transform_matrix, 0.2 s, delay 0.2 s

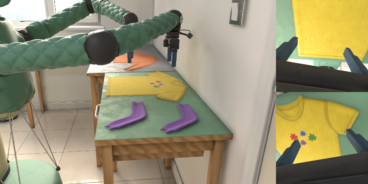R 915 -1 939, 0 0 -100, 0 -100 0, 110. L 710 158 923, 0 0 -100, -12 -99 0, 110. Base. Camera 678 -1183 1220, 5 93 -35, 100 -6 0
right matrix: 1.000 0.000 -0.001 0.915 0.000 -1.000 -0.003 -0.001 -0.001 0.003 -1.000 0.939; gripper: 0.110
left matrix: 0.993 -0.119 0.001 0.710 -0.119 -0.993 0.004 0.158 0.001 -0.005 -1.000 0.923; gripper: 0.110
base: 0.000 0.000 0.000

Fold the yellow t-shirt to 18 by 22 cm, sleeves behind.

right matrix: 1.000 0.000 -0.001 0.916 0.000 -1.000 -0.002 0.000 -0.001 0.002 -1.000 0.939
left matrix: 0.992 -0.127 -0.001 0.719 -0.127 -0.992 0.004 0.132 -0.001 -0.004 -1.000 0.922
base: -0.007 0.019 0.007
